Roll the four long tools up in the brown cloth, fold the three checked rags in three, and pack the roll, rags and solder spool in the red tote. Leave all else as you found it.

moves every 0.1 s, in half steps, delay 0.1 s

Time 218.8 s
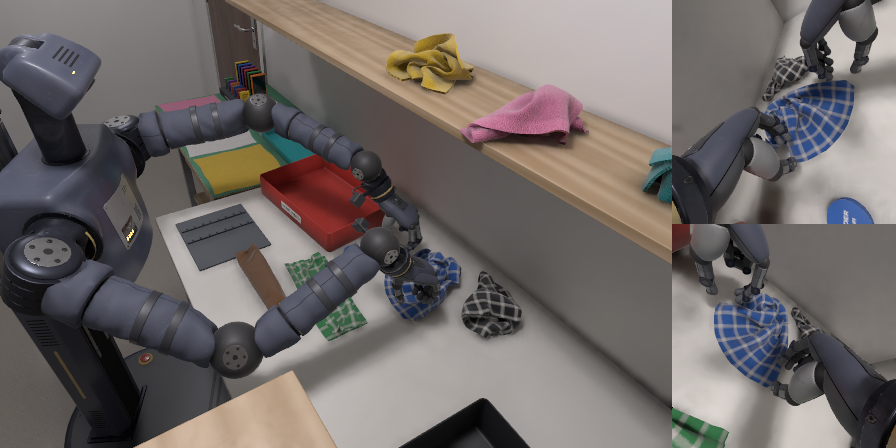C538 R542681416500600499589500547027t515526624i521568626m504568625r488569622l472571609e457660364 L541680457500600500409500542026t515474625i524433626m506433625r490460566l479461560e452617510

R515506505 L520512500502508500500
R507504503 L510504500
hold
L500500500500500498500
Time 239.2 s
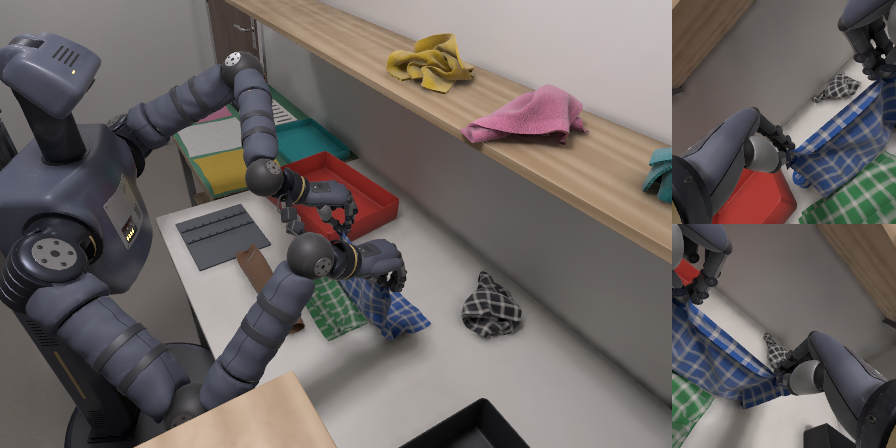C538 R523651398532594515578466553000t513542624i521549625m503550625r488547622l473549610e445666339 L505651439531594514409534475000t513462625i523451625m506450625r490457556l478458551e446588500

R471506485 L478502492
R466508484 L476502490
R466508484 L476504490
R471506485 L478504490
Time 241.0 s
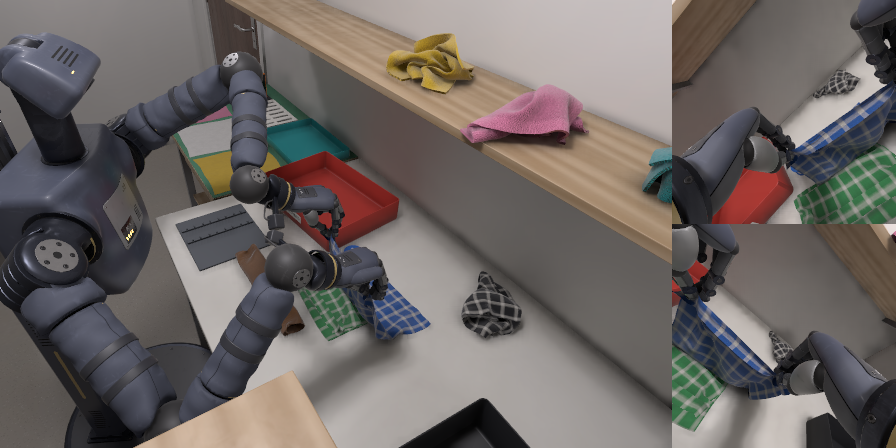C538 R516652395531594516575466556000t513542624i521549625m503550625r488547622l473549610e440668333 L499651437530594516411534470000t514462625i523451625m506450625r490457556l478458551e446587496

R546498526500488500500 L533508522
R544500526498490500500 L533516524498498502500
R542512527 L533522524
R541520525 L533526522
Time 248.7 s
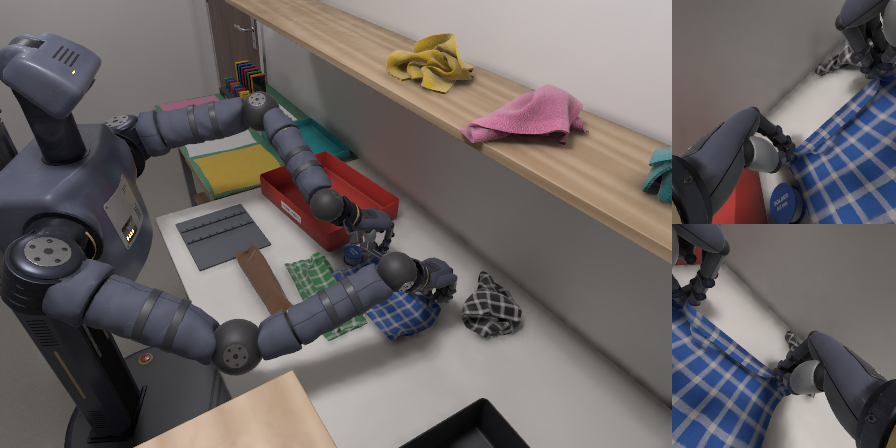C538 R553682418519598512573478565000t512543623i521549625m503551626r488547622l473549610e457660366 L529682455518598512410521462000t514462625i523451625m506450625r490457556l478458551e453613503

R468506480490500512500 L477504488490500512500
R470506479490500514500 L477506488490500514500
R472508483493500516500 L477508486492500514500
R475510484492500514500 L479512488492500514500e500500500
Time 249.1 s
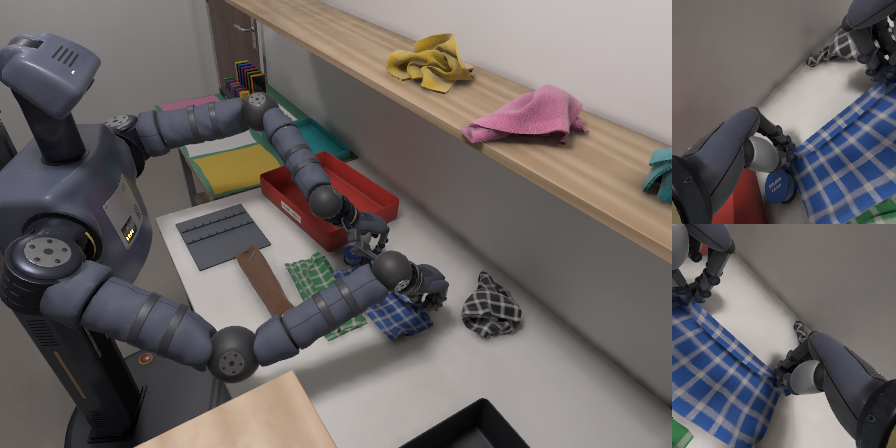C538 R546683414509599506575489566000t512543623i521549625m503551626r488547622l473549610e456661363 L524683452508600505409510461000t514462625i523451625m506450625r490457556l478458551e453613504

R477514484490500514500 L479514488490502514500
R477516484490500514500 L479514488490502514500
R479516486490500514500 L480516490492500514500
R481518487492500514500 L480518490494500511500
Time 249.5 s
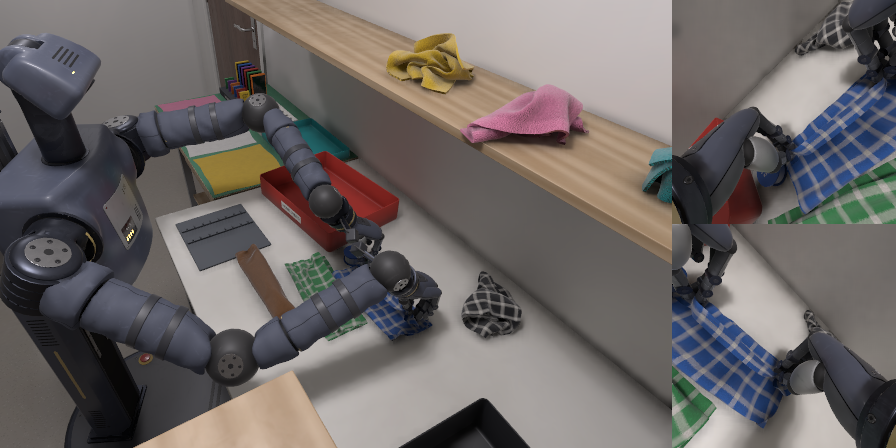C538 R541686410499600499575501566000t512544623i521549625m503551626r488547622l473549610e456661361 L519686449498600498408498461000t514462625i523451625m506450625r490457556l478458551e453614505

R484516489496500509500 L482518489495500507500
R484516491497500505500e493504485 L486516490497500505500
R486514492 L489512494
R491510494 L491508496
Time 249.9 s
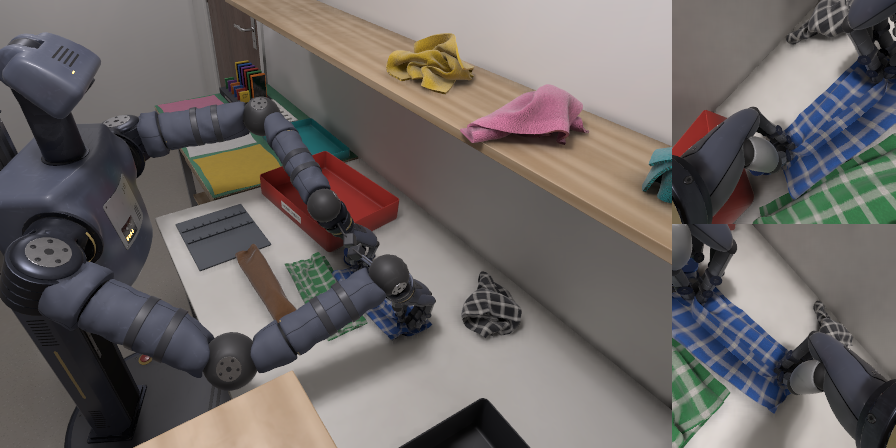C538 R537690408493600496575508566000t512544623i521549625m503551626r488547622l473549610e456661360 L515690447493600495408491461000t514462625i523451625m506450625r490457556l478458551e453617505

R495506497 L494506499
L498502500
hold
hold
R498498498 L498498498
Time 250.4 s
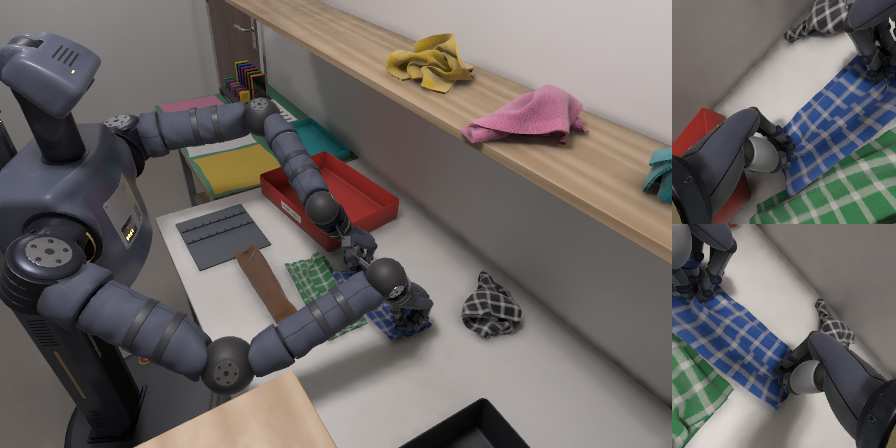C538 R536691408493600496575508566000t512544623i521549625m503551626r488547622l473549610e455662358 L514691446493600495408491461000t514462625i523451625m506450625r490457556l478458551e453617505

R495496497 L495496497
R491496494 L491496494
R488496492 L486496492
R488498490 L484496491502500498500
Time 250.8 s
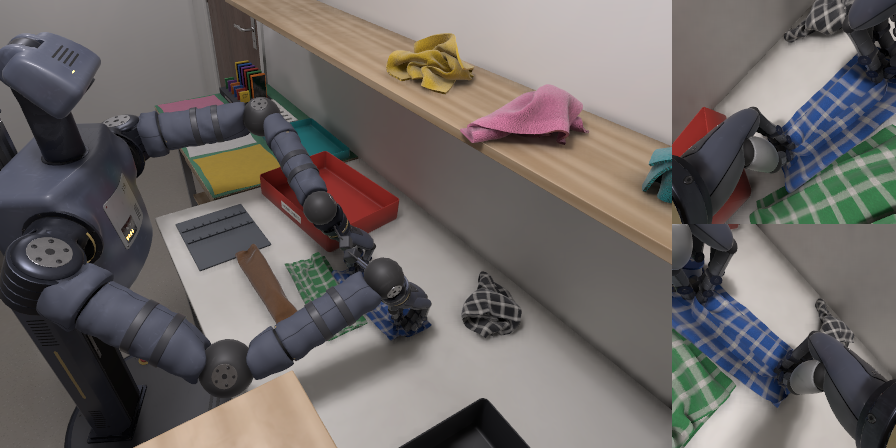C538 R535690407493600496575508566000t512544623i521549625m503551626r488547622l473549610e454663357 L513690445493600495408491461000t514462625i523451625m506450625r490457556l478458551e453617505

R486500490502500498500 L484498491
R486502492503500495500 L484504493504500497500
R491504494503500493500 L489506494503500495500
R495506497503500495500 L493506495503500493500
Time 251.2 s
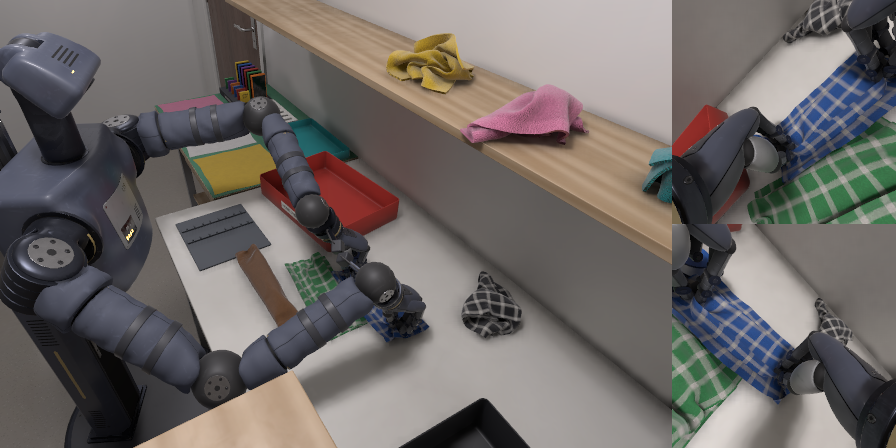C538 R532690405496600497575505566000t512544623i521549625m503551626r488547622l473549610e452665354 L510691443495600497408494461000t514462625i523451625m506450625r490457556l478458551e454616504

R498506498503500495500 L496506499503500495500
R500504498503500495500 L498506500504500497500
R500504498 L498504500504500497500
R500502500502500498500 L498502500502500498500
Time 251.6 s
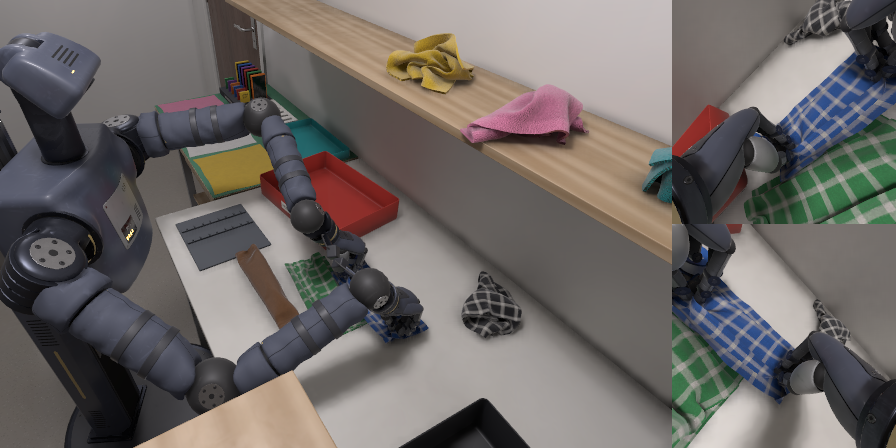C538 R532692405499600500575501566000t512544623i521549625m503551626r488547622l473549610e450668352 L509692443499600499408499461000t514462625i523451625m506450625r490457556l478458551e454617503

R500502500 L498502500
L498502500500500498500
hold
hold
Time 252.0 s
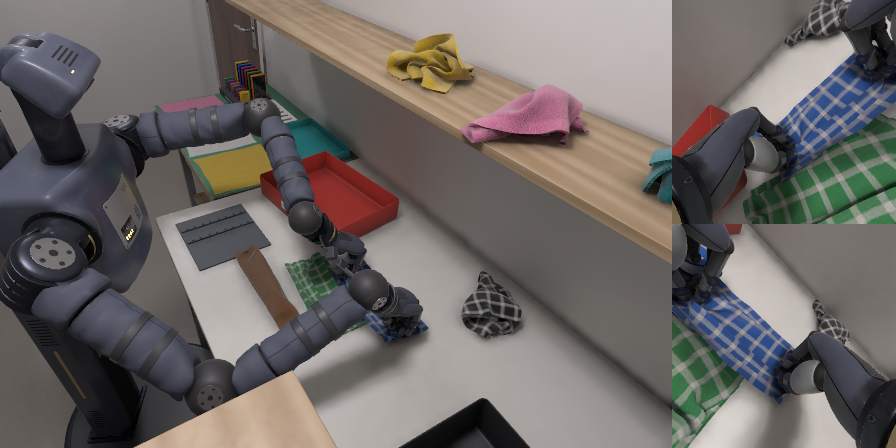C538 R532692405500600500575500566000t512544623i521549625m503551626r488547622l473549610e449668351 L509692443500600500408500461000t514462625i523451625m506450625r490457556l478458551e454617503

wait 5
R500502500
L500502500
hold
hold
hold
Rt506526487i498484492m502492495r500503500l499503500 Lt505469485i496513494m499512492r500500501l500500501
Rt504506496i499500498m501504498r500508500l498509501 Lt503488495i500496500m500499497r500503503l501502503
Rt503487501i500514501m501514500r499518500l499516500 Lt502507499i501485500m501486499r500502506l501502505
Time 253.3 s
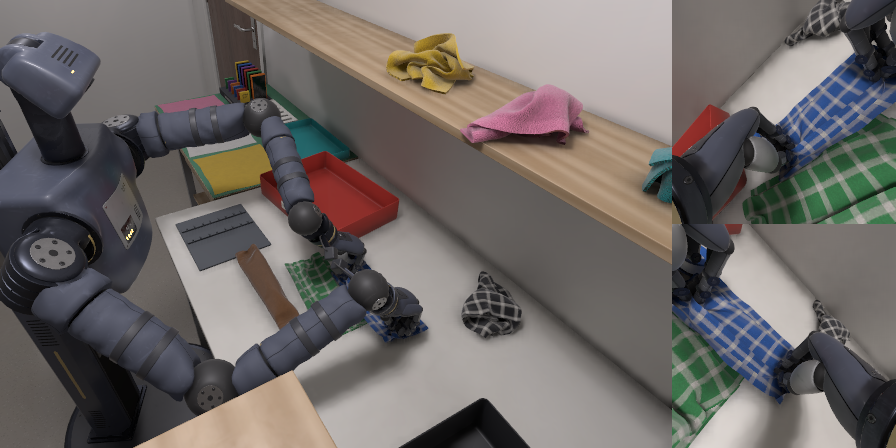C538 R532692405500600500575500566000t513544623i521550625m503552626r488548622l473550610e449668351 L509692443500600500408500461000t513462625i522450626m504450625r490457556l478458551e454617503

Rt503481502i500518500m501516500r500521501l500515500 Lt502513500i502483500m502483501r500502509l501502507
Rt503479502i500517499m501513500r500513500 Lt501518501i501484499m502483501
R500500500t500489501i500509500m501506500r501506500l501507499 Lt500510501i500492500m501493501
Rt500497500i500502500m500501500r500501499 Lt500503500i500498500m500498500l500500502
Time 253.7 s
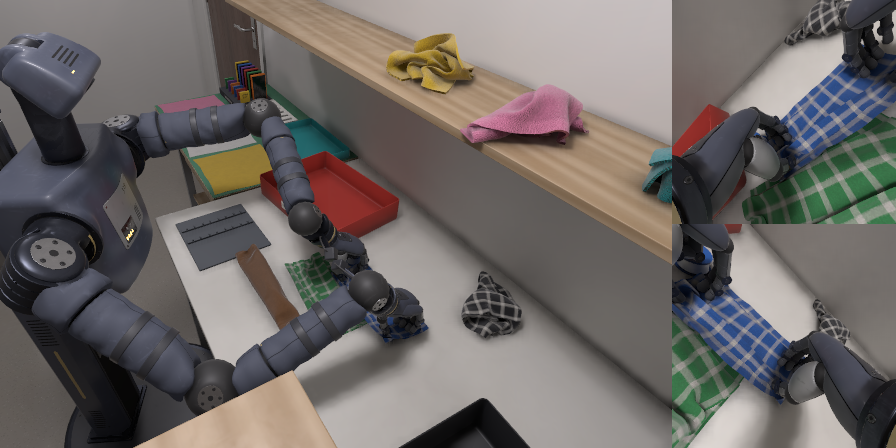C538 R532692405500600500575500566027t515526624i521568625m504568625r487568622l472566610e449668351 L509692443500600500408500461027t515474624i524432625m506432625r490460565l479461558e454617503

Li500501500m500501500l500500501
Rt500501500l500502500 Lt500499500
L500500500i500501500
R500502500
L500502500t500496500i500502500m500502500
Lt500492498i499504499m499504499r500500498l500500498
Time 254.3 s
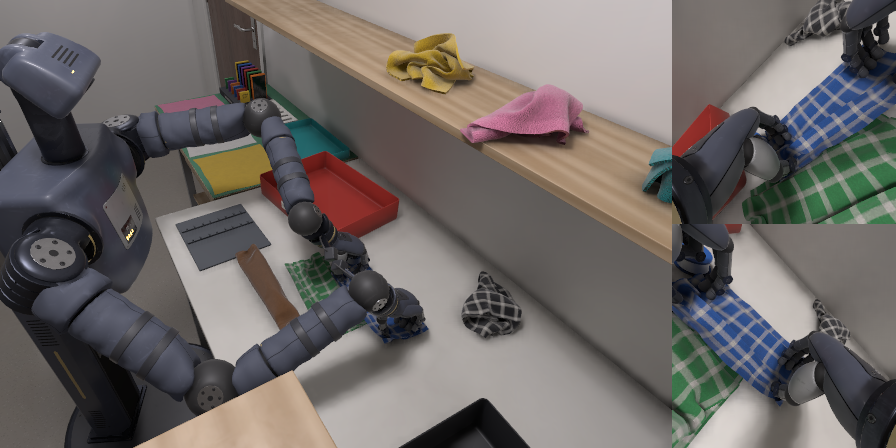C538 R532692405500600500575500566028t515525625i521568625m504568625r487569621l472571609e449668351 L509692443500600500408500461027t515474624i524432625m507432625r490460566l479461560e454617503

R500502500 Lr500500497l501500497
Lt500496499
L500500500t500501500r500500497l501500497
L500502500t500503501i501499500m500499500
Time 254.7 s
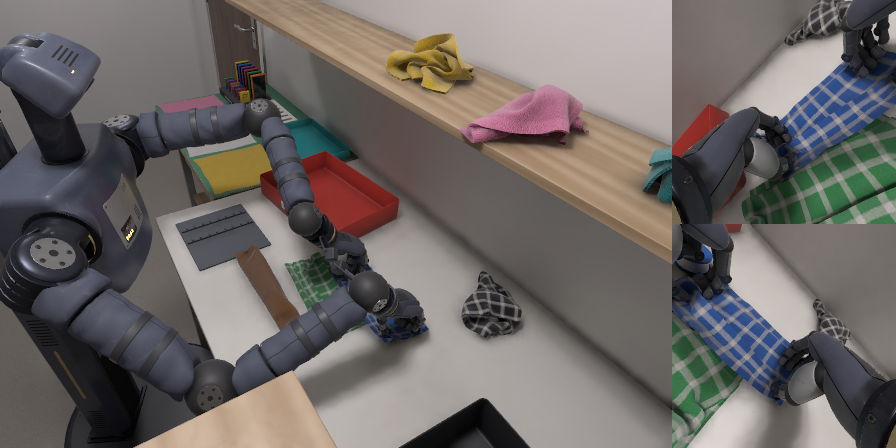C538 R532693405500600500575500566028t515525625i521568625m504568625r487569621l472571609e449669351 L509692443500600500408500461016t515467623i523436624m506435624r490460563l479461557e454617503

Lt500503501i501499501r500499498l500499499
Lt500503501m501499501r500499500
Rt499501500 Ll500500501
Lr499500502
Ll500500502
Lr500500502
R500494500 L500492500
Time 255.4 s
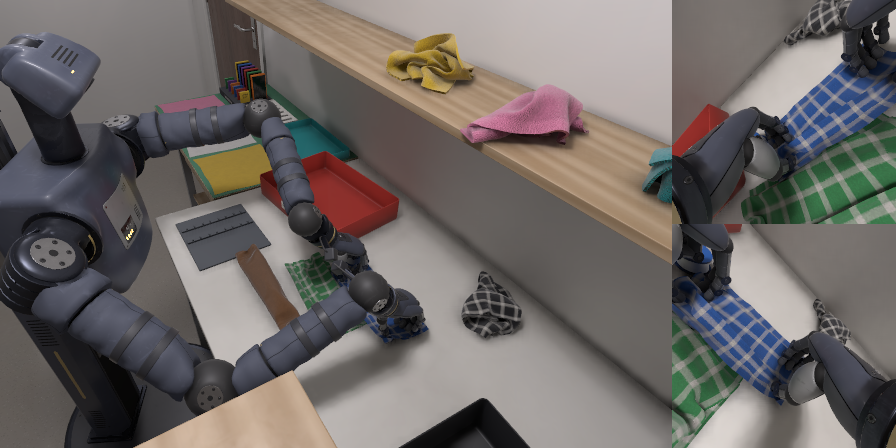C538 R532693405500600500575500566027t515526625i521568625m504568625r487569621l472571609e449669351 L509693443500600500408500461021t515471624i524435625m507434625r490460563l479461556e454617503

R500482500 L500480500
R500464500 L500464500t500502500i500499500m500499500r500500502l500501502
R498450500t501499500 L500452500t500503500i500497500m500498500l500500502
R498450500 L500450502
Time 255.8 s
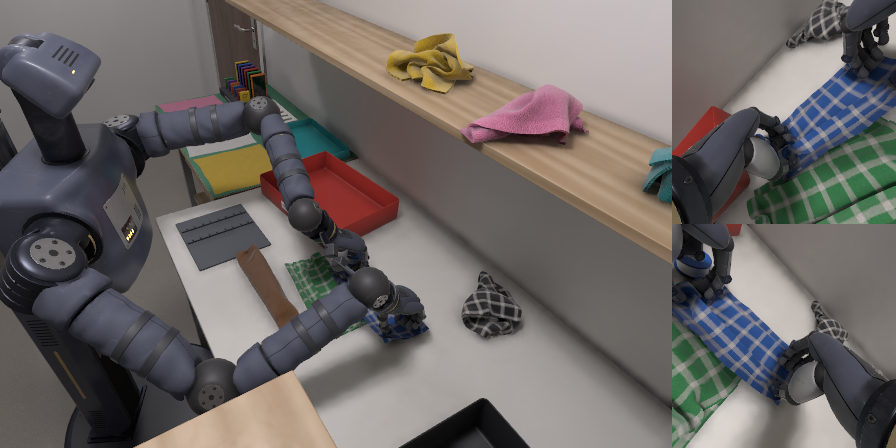C538 R532689405500600500575500566027t514526624i521568625m504568625r487569621l472571609e450667351 L509688443500600500408500461022t515471624i524435625m507434625r490460564l479460558e454615504

R500456500 L500456502l500500501
R500466500 L500468500
R500476502 L500476498e497482496
R500486500 L498486500
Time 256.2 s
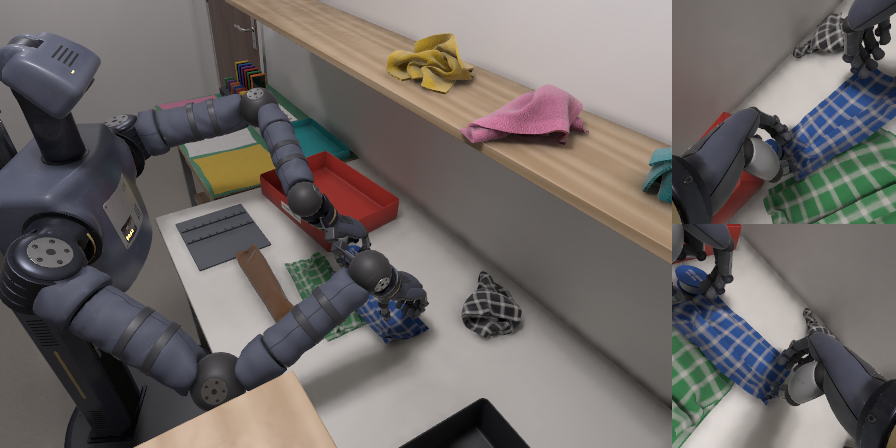C538 R532679405500600500575500566028t515525625i521568625m504568625r487569621l472571609e452663351 L509679443500600500408500461027t515474624i524432625m507432625r490460566l478461560e453611505

hold
L500500500
hold
hold
hold
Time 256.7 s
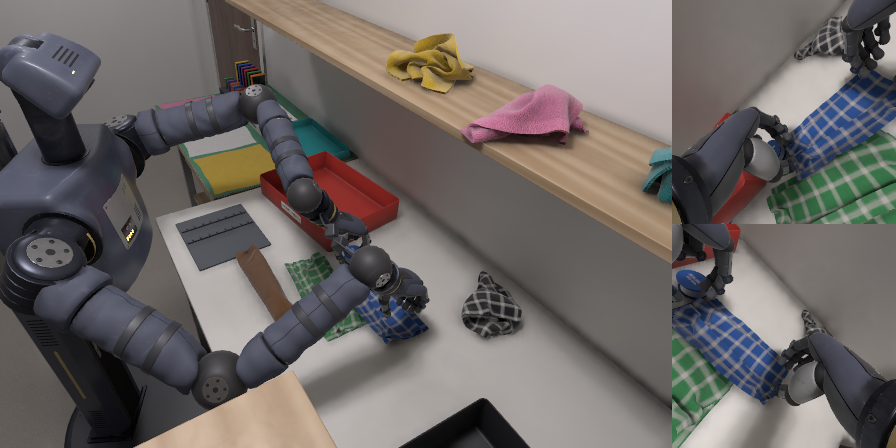C538 R532677405500600500575500566028t515525625i521568625m504568625r487569621l472571609e453662351 L509677443500600500408500461027t515474624i524432625m507432625r490460566l478461560e452609505

R510494498503504495500t500495500i500505500m500506500r500506500l500506500 L498494500
R520486496504508491500t500486500i500514500m500514500r500513500l500514500 L496490501502500498500
R531480494508512488500t500486500i500514500m500514500r500513500l501512500 L496484503503500495500
R541476492512514486500r500509500 L494480503503500495500
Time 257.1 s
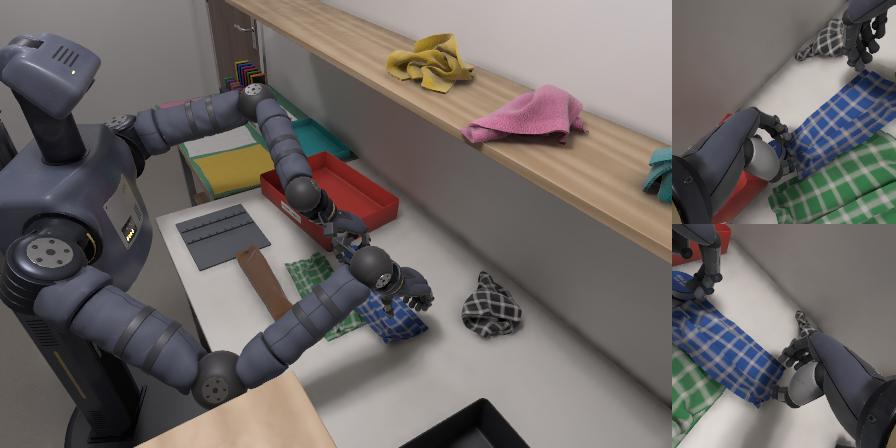C538 R535676404505600502578495563044t515518625i521577626m504577626r487577622l472580609e453662351 L509676443501600500408502461027t515474624i524432625m507432625r490460566l478461560e452608505

R553476490513518483500l500503500 L494476503503500493500
R561478491512520479500 L493474503503502493500
R566484492512520477500 L493472503503502493500
R570488493512520479500 L493472503503500493500
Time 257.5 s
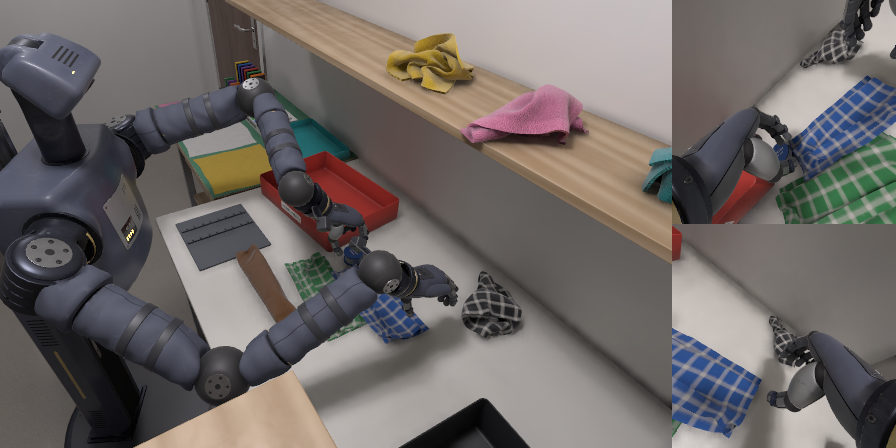C538 R548671402519598511584478550057t515511625i521583625m504583625r487583621l473585609e454661353 L508670444506600503408507462027t515474624i524432625m507432625r490460566l478461560e451605506

R572492495510520480500 L494474503503500493500
R570494495508520480500 L494478503503500495500
R562496496507516482500 L494480503501500496500e494482501
R551498499506512487500 L494482503501500496500
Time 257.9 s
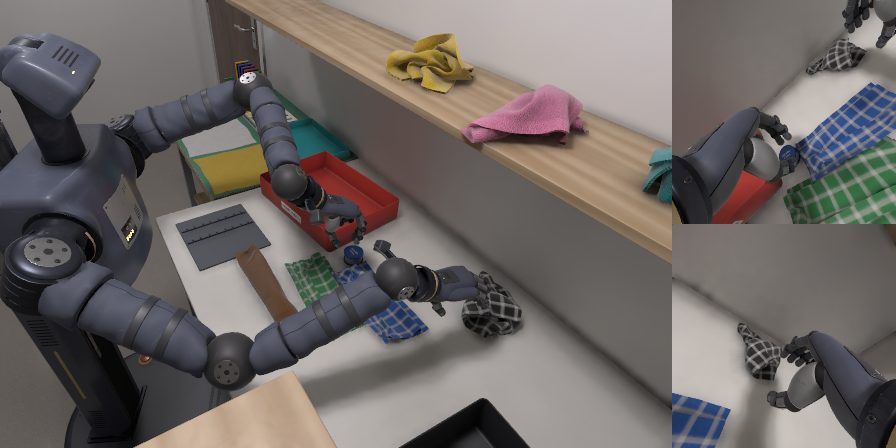C538 R564669401534593514586463535057t515511625i521583625m504583625r487583621l472585609e456659359 L507665445511599505408512462027t515474624i524432625m507432625r490460566l478461560e450602507

R538498499504510489500 L496488501
R526500499502508491500 L498492500
R514502499
R504500499
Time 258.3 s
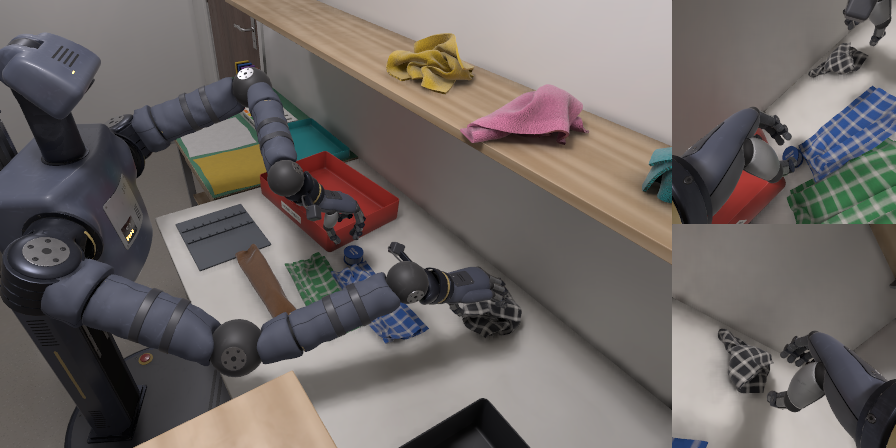C538 R572669401541590514585456529057t515511625i521583625m504583625r487583621l472585609e458657363 L506662445512599505409513462027t515474624i524432625m507432625r490460566l478461560e449599507

hold
hold
hold
R499500496
R499500492500502500500 L498500502 B500500503
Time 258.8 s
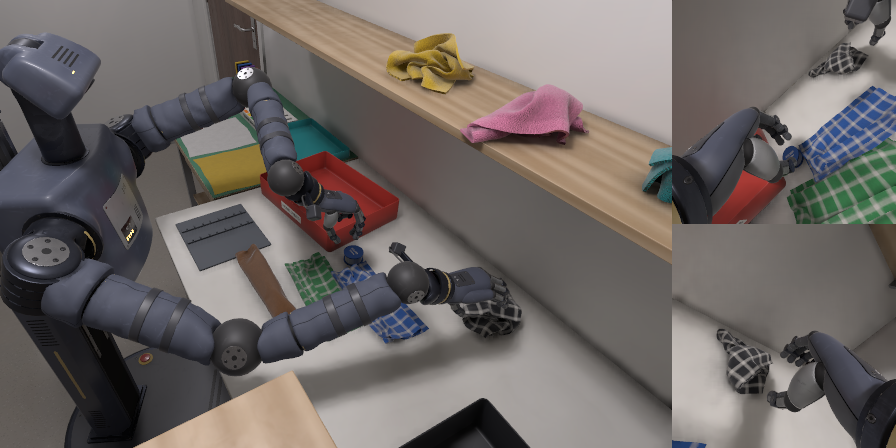C538 R572669401542590514585456529057t515511625i521583625m504583625r487583621l472585609e458657364 L506662445512599505409513462027t515474624i524432625m507432625r490460566l478461560e449599507

R499498492 L499498506 B500500505
R499498494 L498498511500498498500 B500500508
R498500488500502500500 L498500511 B500500510
R497500482 L498500511500498500500 B500500512
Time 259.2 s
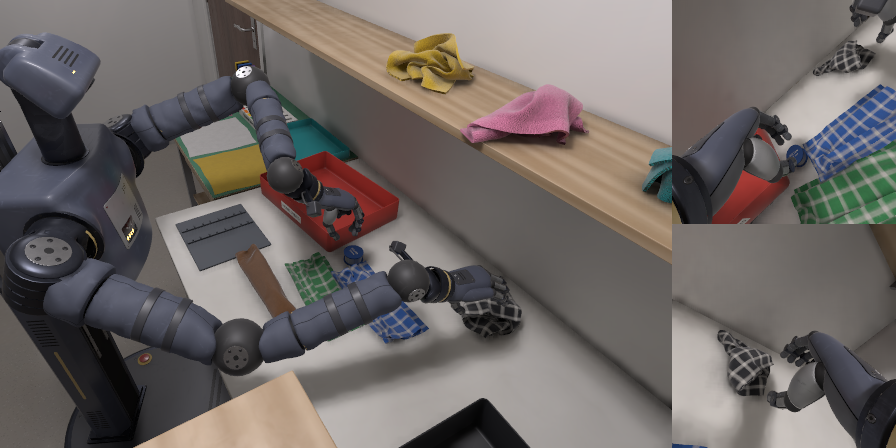C538 R573668402542590515585456529057t515511625i521583625m504583625r487583621l472585609e459657364 L505662449513599505410514460027t515474624i524432625m507432625r490460566l478461560e448599509

R495500474500504500500 L500500510 B500500513
R496500466500504500500 L500500508500498500500 B500500515
R495502462500504500500 L497500507 B500500516
R494500458500506500500 L497500507500498500500 B500500518
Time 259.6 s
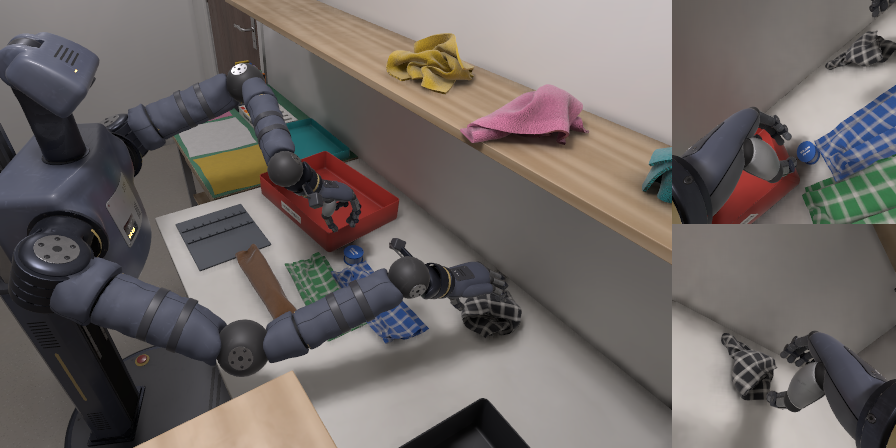C538 R573669405541590515584456530057t515511625i521583625m504583625r487583621l472585609e460658365 L504662457512599506412514455027t515474624i524432625m507432625r490460566l478461560e444599514

R493500454500508500500 L499500506 B500500519
R493498450500506500500 L499500506 B500500520
R492498445498506500500 L497500507 B500500521
R491500443500508500500 L497500507500498500500 B500500522
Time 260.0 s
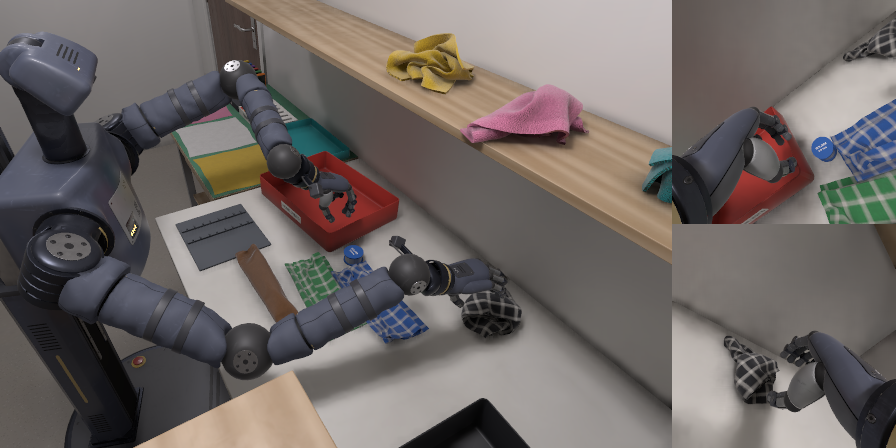C538 R573668407541590515584456531057t515511625i521583625m504583625r487583621l472585609e462661364 L502662467512599507415514449027t515474624i524432625m507432625r490460566l478461560e438599520

R493500442500508500500 B500500523
R492500438500508500500 L498498502 B500500523
R492500434500510500500 L498498502 B500500524
R491500432500510500500 B500500524
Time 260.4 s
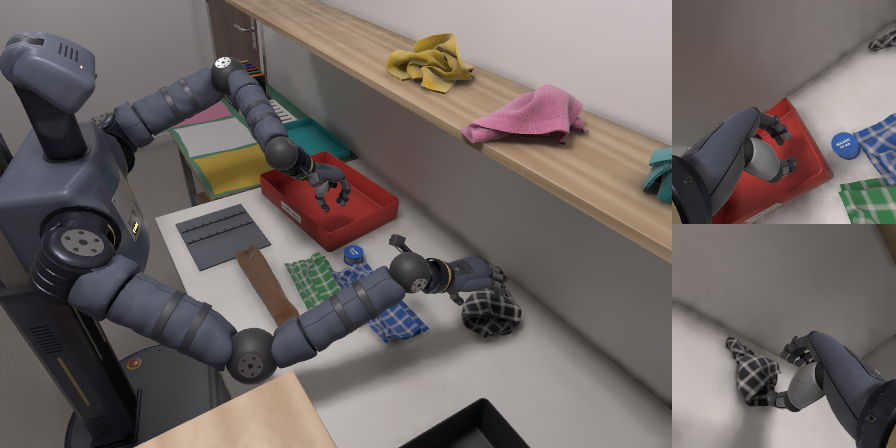C538 R573668409541590516584456532057t515511625i521583625m504583625r487583621l472585609e464663364 L498662478511599508420514442027t515474624i524432625m507432625r490460566l478461560e432599526

R492500434500508500500 B500500523
R491498432500510500500 L500500500 B500500523
R491500430500510500500 B500500522
R492500434500508500500 B500500522
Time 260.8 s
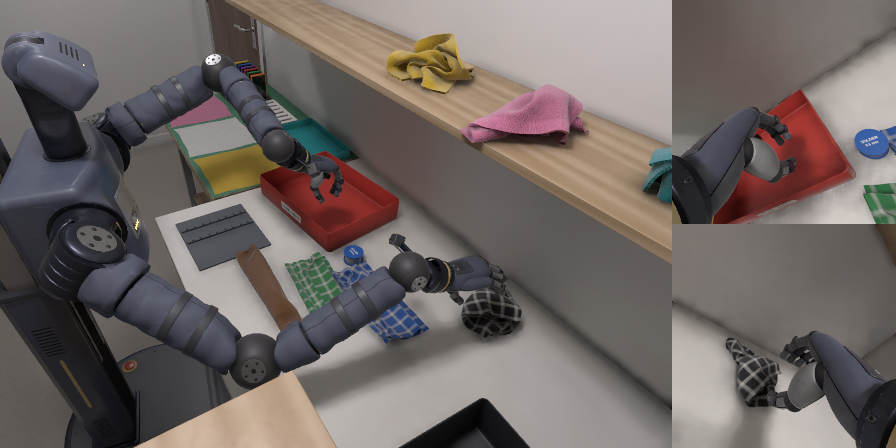C538 R573668409542590516584455531057t515511625i521583625m504583625r487583621l472585609e465665362 L495662488511599509424514437027t515474624i524432625m507432625r490460566l478461560e424599531

R492500436500508502500 L502500498 B500500521
R492500438500508502500e486498458 L501500496 B500500520
R493498440500508500500 L501500496 B500500518
R491500443498508500500 L501500496 B500500517
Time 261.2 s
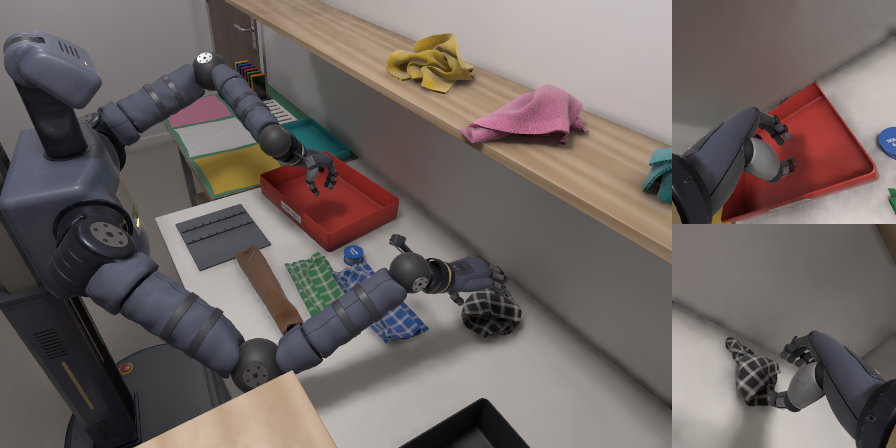C538 R573668408541590516584456531057t515511625i521583625m504583625r487583621l472585609e467666360 L491662496510599509428514432027t515474624i524432625m507432625r490460566l478461560e418599534

R492500447500508500500 L503500495500502500500 B500500516
R495500450500508500500 L503500495 B500500514
R495500454500506500500 L503500493 B500500512
R494500458500506500500 L503500493500502500500 B500500511
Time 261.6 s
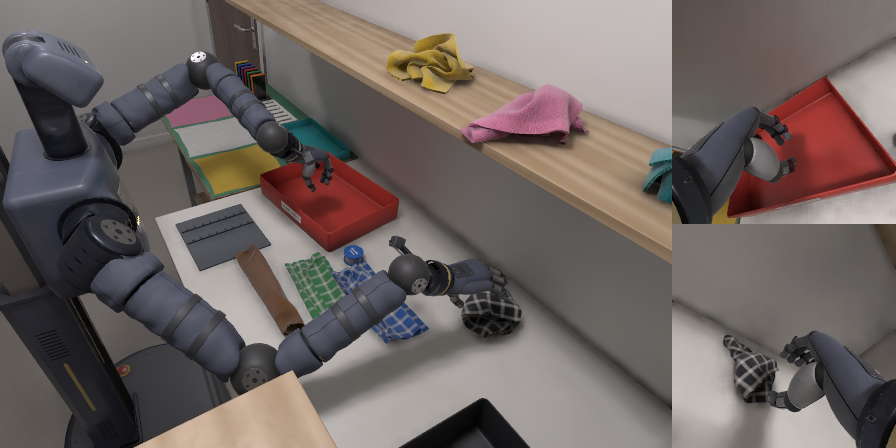C538 R573668406541590515584456530057t515511625i521583625m504583625r487583621l472585609e467666358 L488662500510599510431514429027t515474624i524432625m507432625r490460566l478461560e413600536

R495500464 L503498493 B500500509
R496498470500504500500 L505498493 B500500506
R497498474500504500500 L504500491500502500500 B500500504
R496502480 L504500489
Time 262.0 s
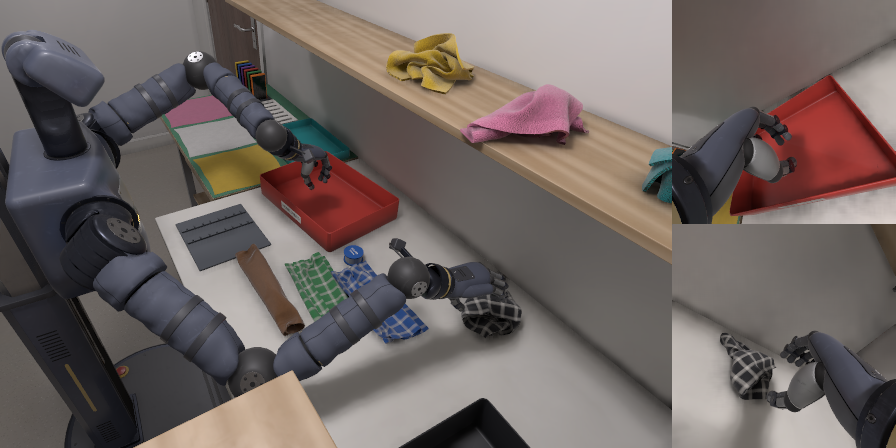C538 R573668404542590515585456529057t515511625i521583625m504583625r487583621l472585609e466666356 L487662502510599510432514428027t515474624i524432625m507432625r490460566l478461560e411600537

R497500484500502500500 L504500491500502500500
R498498488 L503500493
R499500492 L501500496500502500500
L502500498e501494496
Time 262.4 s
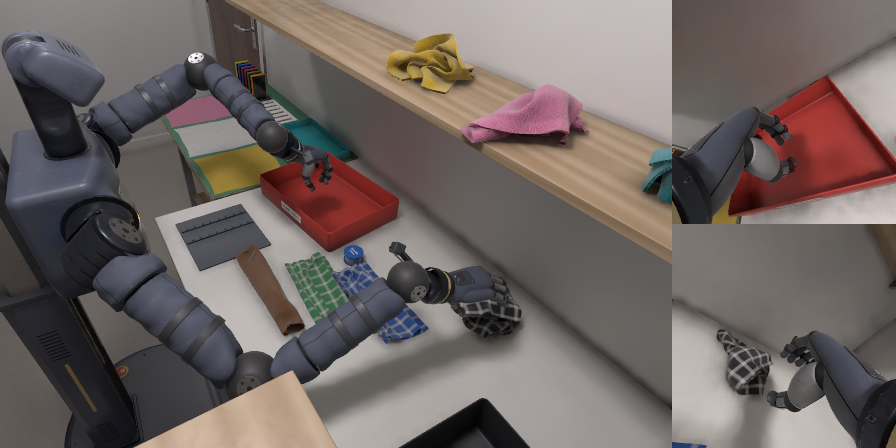C538 R572668401542590514585456529057t515511625i521583625m504583625r487583621l472585609e466666354 L488662501510599510431514429027t515474624i524432625m507432625r490460566l478461560e412600536

hold
hold
hold
R509500502
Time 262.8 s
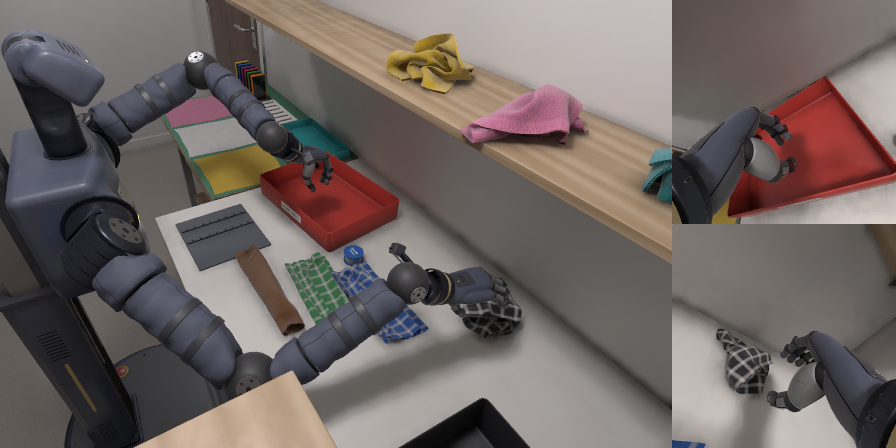C538 R572669400542590514585456529057t515511625i521583625m504583625r487583621l472585609e465666353 L488662500510599510430514429027t515474624i524432625m507432625r490460566l478461560e412599535

R517500505
R528502509500500502500
R536502509498500502500
R545506510
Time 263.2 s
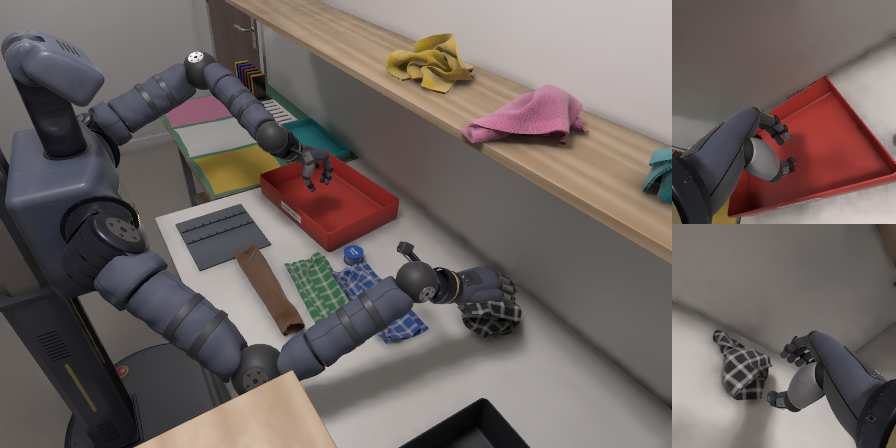C538 R577669402541590514585457529057t515511625i521583625m504583625r487583621l472585609e468665357 L488662500510599510430514429027t515474624i524432625m507432625r490460566l478461560e412599535

R547510514498500502500
R547512514
R547514514
R545520514498502502500
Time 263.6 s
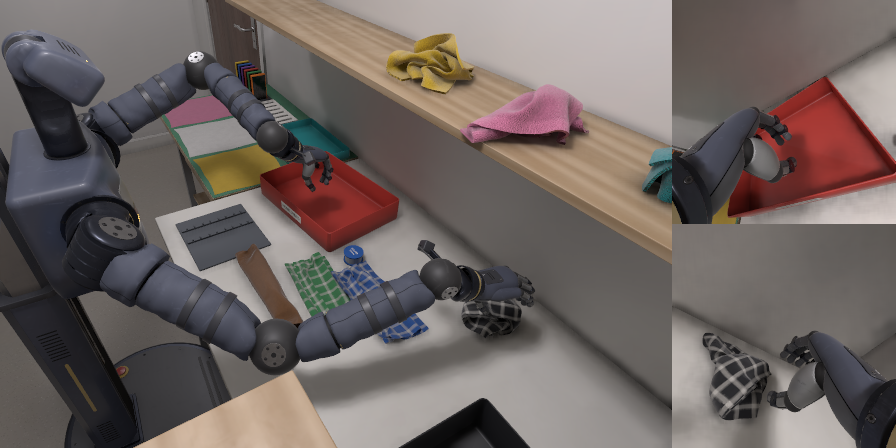C538 R588671404539591514586459529057t515511625i521583625m504583625r487583621l472585609e474660366 L488662500510599510430514429027t515474624i524432625m507432625r490460566l478461560e412599535

R543524512
R537528511498500502500
R528532509
R520532507
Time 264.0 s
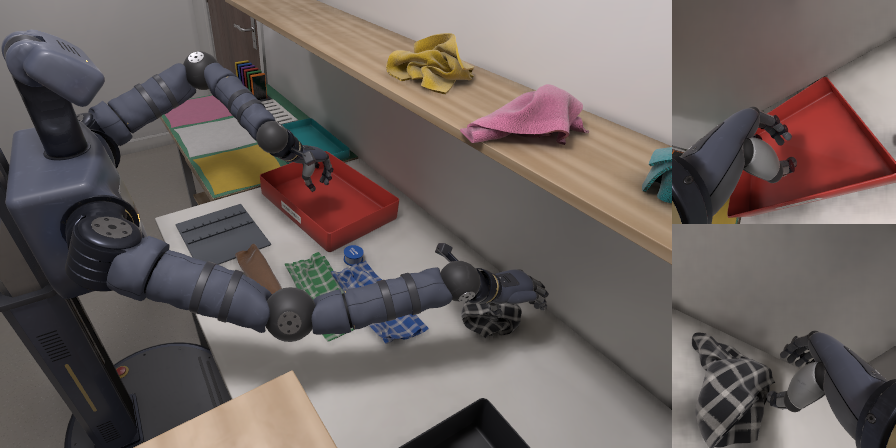C538 R596677407537592513587461530057t515511625i521583625m504583625r487583621l472585609e480652378 L488662500510599510430514429027t515474624i524432625m507432625r490460566l478461560e412599535

R513532504498500502500
R509528502
R505522503
R502516502
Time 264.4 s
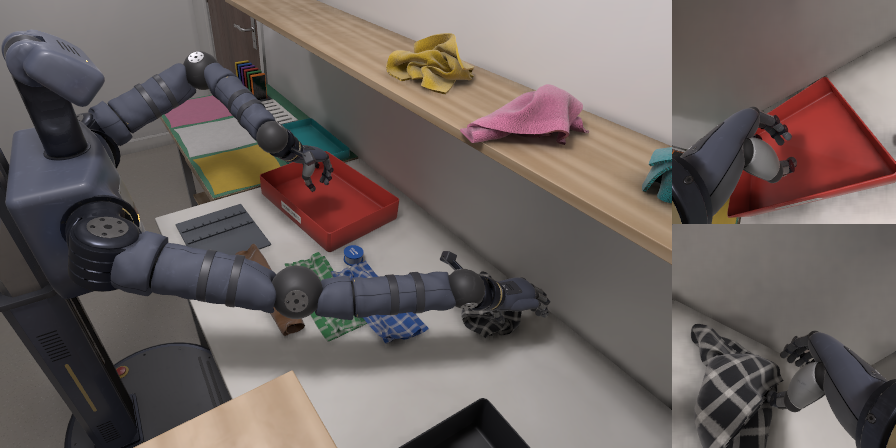C538 R599684408536593512588462530057t515511625i521583625m504583625r487583621l472585609e482645385 L488662500510599510430514429027t515474624i524432625m507432625r490460566l478461560e412599535

R500512500
R500506500
hold
hold
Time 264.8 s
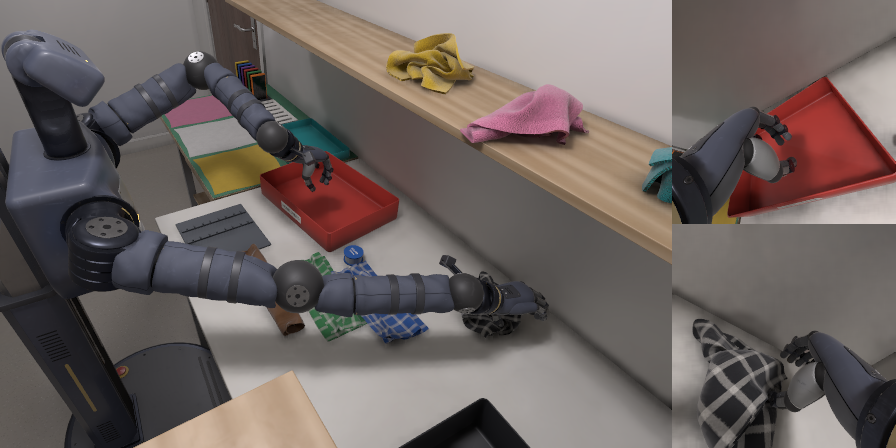C538 R599686408536593512588462530057t515511625i521583625m504583625r487583621l472585609e483644387 L488662500510599510430514429027t515474624i524432625m507432625r490460566l478461560e412599535

hold
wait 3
R500500502
hold
hold
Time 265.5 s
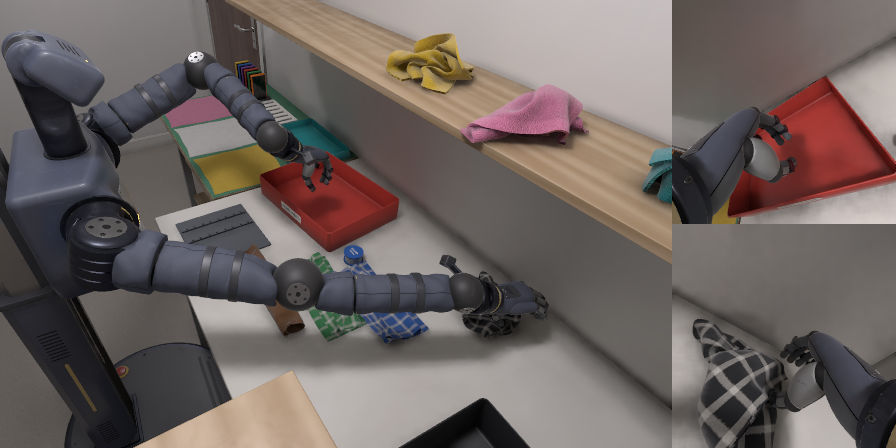C538 R599686409536593512588462530057t515511625i521583625m504583625r487583621l472585609e483643387 L488662500510599510430514429027t515474624i524432625m507432625r490460566l478461560e412599535

hold
Rt500505500i500496500m500496500r500496500l500496500
Rt500506500i500495500m500495500r500495500
R498498500i500495500m500495500r500495500l500496500
Rt500505500i500495500m500495500r500495500l500496500
Rt500504500i500495500m500495500r500495500l500496500
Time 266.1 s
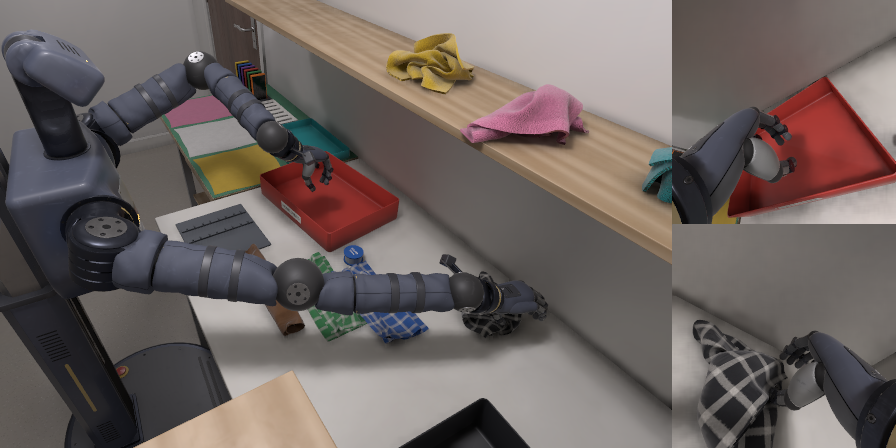C538 R599686409536593512588462530048t515516625i521578625m504578626r487579622l472581609e483644387 L488662500510599510430514429027t515474624i524432625m507432625r490460566l478461560e412599535

Rt500504500i500495500m500495500r500495500l500496500
Rt500504500i500495500m500495500r500495500l500496500
Rt500504500i500495500m500495500r500495500l500496500
Rt500504500i500495500m500495500r500495500l500496500
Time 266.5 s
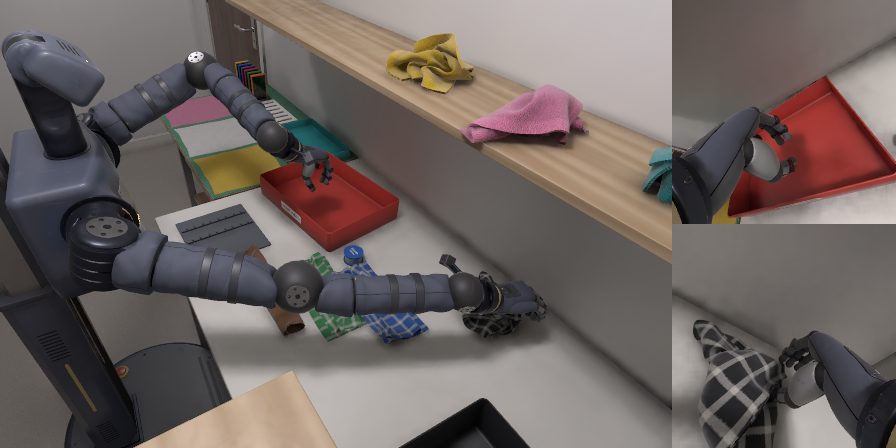C538 R599686409536593512588462530038t515520625i521573625m504572625r487573622l472576609e483644387 L488662500510599510430514429027t515474624i524432625m507432625r490460566l478461560e412599535

Rt500505500i500495500m500494500r500495500l500495500
Rt499505500i500495500m500495500r500495500l500495500
Rt499505500i500495500m500494500r500495500l500495500
Rt500505500i500495500m500494500r500495500l500495500
